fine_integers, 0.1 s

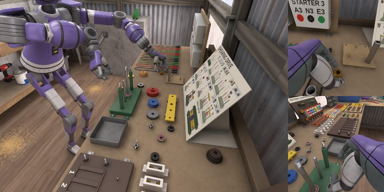R 603 -156 152, 54 18 -82, 31 -95 0, 25, tips 16 19 106, 16 74 108, 6 44 74, -10 40 66. L 710 251 30, 34 -46 -82, -81 -59 0, 19, tips 15 -23 124, 16 -70 125, 6 -44 74, -10 -40 66. Base. Camera 1053 -704 529, -36 73 -58, 90 44 0
60336,-15619,15155,-28765,-4639,-8940,2472,1634,1920,10640,1633,7415,10779,609,4369,7397,-1006,4017,6563,70955,25074,2990,24621,-12455,7754,1858,1489,-2320,12407,1559,-6967,12509,619,-4391,7435,-1006,-4046,6616,0,0,0

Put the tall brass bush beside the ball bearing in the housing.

60318,-15600,15175,-28762,-4641,-8946,2497,1639,1915,10642,1654,7345,10772,634,4361,7415,-1009,4016,6573,71097,25020,2084,24631,-12442,7790,715,1491,-3287,12407,1553,-6062,12509,615,-4397,7432,-1004,-4047,6626,9,6,0
